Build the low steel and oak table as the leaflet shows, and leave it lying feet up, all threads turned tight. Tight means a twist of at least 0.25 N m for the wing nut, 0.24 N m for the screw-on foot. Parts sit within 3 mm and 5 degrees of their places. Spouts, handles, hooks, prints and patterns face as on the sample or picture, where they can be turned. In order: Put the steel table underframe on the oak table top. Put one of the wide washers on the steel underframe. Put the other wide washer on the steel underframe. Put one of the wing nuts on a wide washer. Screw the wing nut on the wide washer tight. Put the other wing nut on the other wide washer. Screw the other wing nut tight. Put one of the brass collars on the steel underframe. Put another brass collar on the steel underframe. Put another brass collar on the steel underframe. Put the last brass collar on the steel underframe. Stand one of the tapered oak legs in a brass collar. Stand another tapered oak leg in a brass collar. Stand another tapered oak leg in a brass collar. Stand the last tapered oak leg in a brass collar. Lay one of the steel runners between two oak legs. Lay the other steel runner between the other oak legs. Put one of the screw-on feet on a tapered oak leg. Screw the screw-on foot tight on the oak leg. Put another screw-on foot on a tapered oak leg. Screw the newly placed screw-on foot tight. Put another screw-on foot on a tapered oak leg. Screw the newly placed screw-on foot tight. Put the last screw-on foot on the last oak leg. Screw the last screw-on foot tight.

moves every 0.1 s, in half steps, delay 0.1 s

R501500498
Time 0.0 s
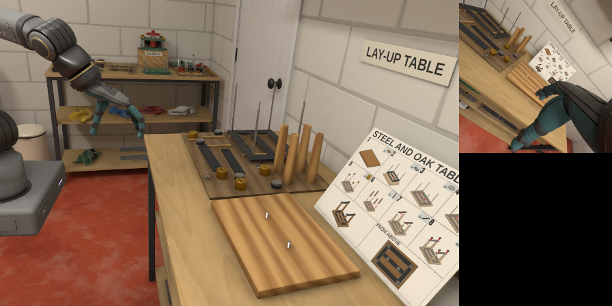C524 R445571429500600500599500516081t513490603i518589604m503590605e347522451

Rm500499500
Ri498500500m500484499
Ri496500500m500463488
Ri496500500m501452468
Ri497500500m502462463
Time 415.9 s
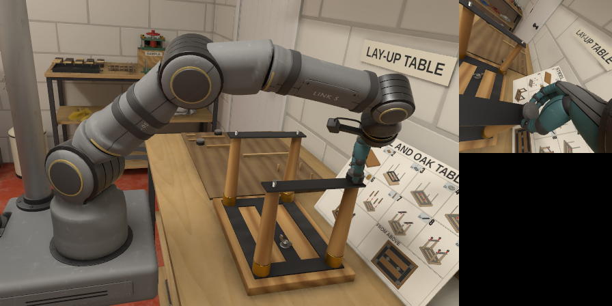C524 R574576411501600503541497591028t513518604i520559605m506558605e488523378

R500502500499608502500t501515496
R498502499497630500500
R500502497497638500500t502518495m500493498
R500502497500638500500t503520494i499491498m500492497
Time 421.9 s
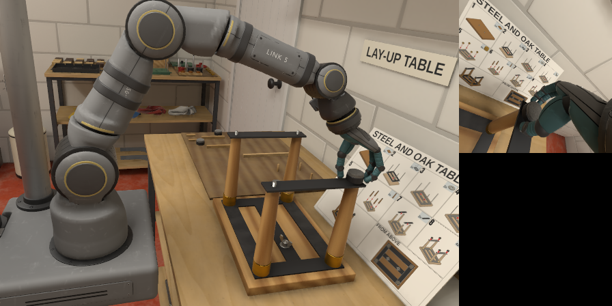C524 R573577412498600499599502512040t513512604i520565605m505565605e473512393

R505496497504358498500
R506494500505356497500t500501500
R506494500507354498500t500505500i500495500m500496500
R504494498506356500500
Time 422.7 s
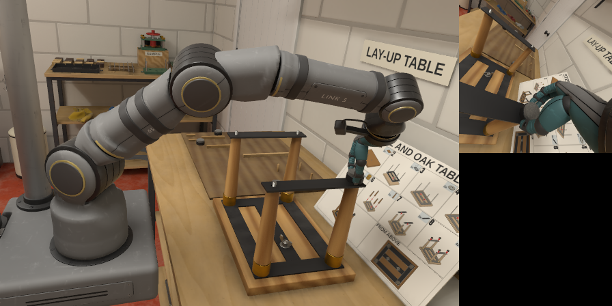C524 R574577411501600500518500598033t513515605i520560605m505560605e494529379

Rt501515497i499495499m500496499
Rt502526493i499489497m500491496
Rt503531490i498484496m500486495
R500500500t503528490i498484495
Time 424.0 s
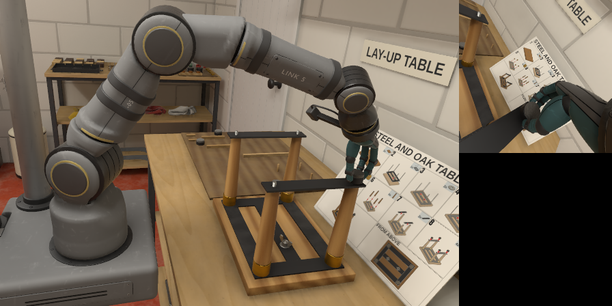C524 R574577411499600499590501543028t512519604i520560605m505559605e475513389

R502500501500636497500t503517496i499490498m500492498
R502500501500640497500t504523493i498486496m500489496
R503500500497644497500
R503500500495648496500i498486497
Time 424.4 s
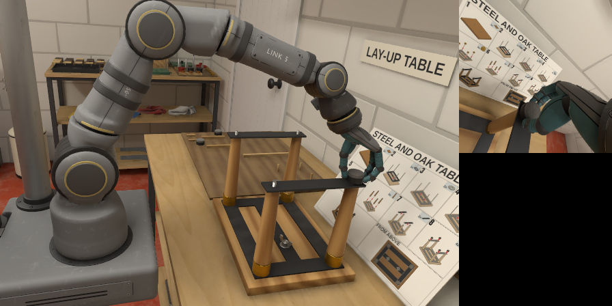C524 R573577411498600501596502472028t512519604i520560605m505559604e474514401

R503500500494650498500t504523493
R503498500494650498500m500490497
R503500500496636499500t503516496i499492498m500494498
R502500501496594499500t501504499i500499499m500499499
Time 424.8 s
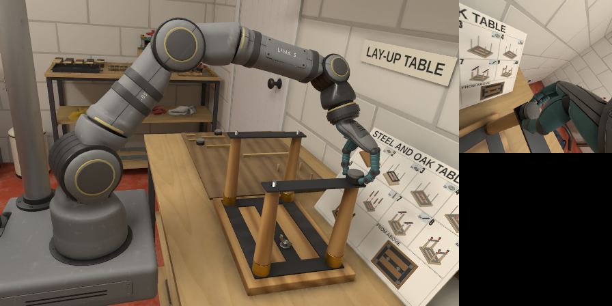C524 R574577411499600501547501412028t511518604i520558605m505558604e486527413

R500500500498546499500t501500500i500502500m500501500
R500500500498506499500t502500500i500503500m500502500
R500500500500474500500t502499500i500503500m500502500
R501500498499434502500t502498500i500503500m500502500
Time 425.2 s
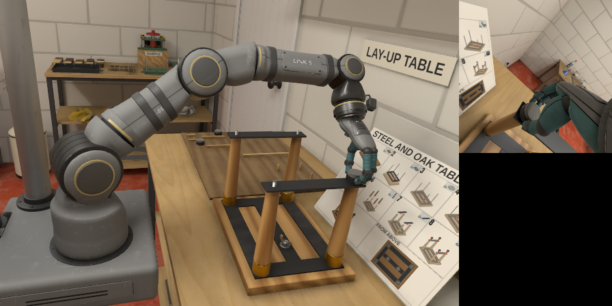C524 R574577411500600500522500402032t510516604i520561605m505561604e489532414

R501500498500400500500t502495500i500504500m500505500
R498500499500374500500
R497500500500362500500t501497500
R496500502500358500500t501500500m500501501
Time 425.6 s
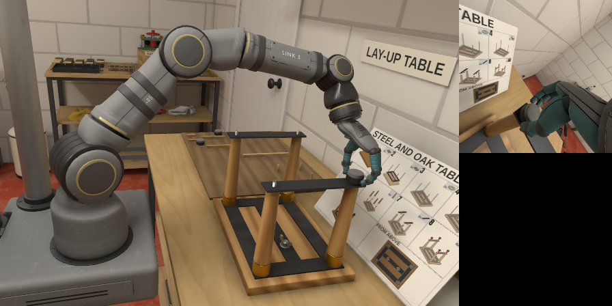C524 R574577411499600500567501426040t512512604i520565605m505565604e478518408

R499500502501358498500t500501500i500501500
R500498500501362498500
R501496498501366496500
R503496497501368496500
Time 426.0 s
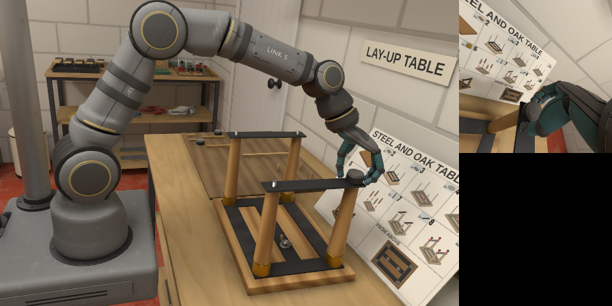C524 R573578412498600500600502493040t513513604i520566605m505566605e473512395

R504494495503366497500
R505496497503362497500
R506494500504358498500t500502500i500498500m500497500
R504494501506356500500t500505500i500495500m500495500
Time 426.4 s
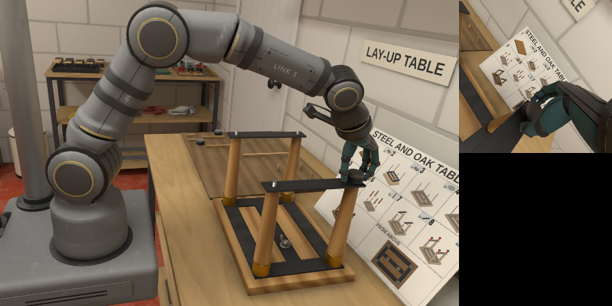C524 R573578411499600498580502560040t513513604i520566605m505566605e480516384

R503496500506360500500m500495500
R501498496506396500500t500505500i500495500m500495500
R501500493504446501500t499500500i500496500m500496500
R501500496502516501500t499507499i500498500m500497499
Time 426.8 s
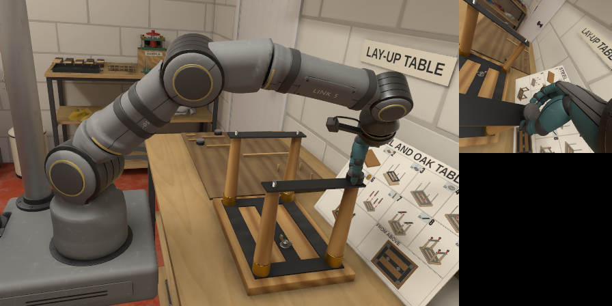C524 R574577411501600499524501597032t514516605i520560605m505560606e493528379

R501500498502576501500t500518496i499493499m500493497
R498500499500618500500t501523494i499491498m500491496
R498500499500638500500t502522494
R498500499501642498500t503524493i499489497m499489496
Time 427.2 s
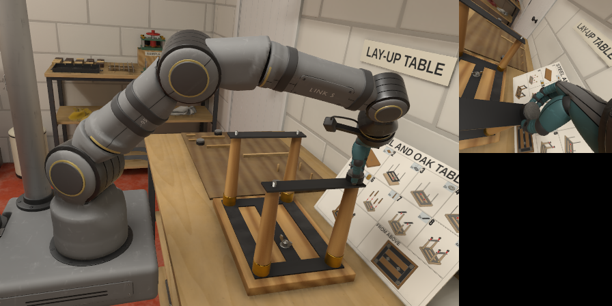C524 R574577411500600499557501582029t512518604i520559605m506559605e483518382

R500500497501640498500t504526492i498488497m499487496
R500500497501636498500t504527491i498487496m499486495
R501500498501634498500t504525492
R501500498500636497500t504523493i498488497m500487496
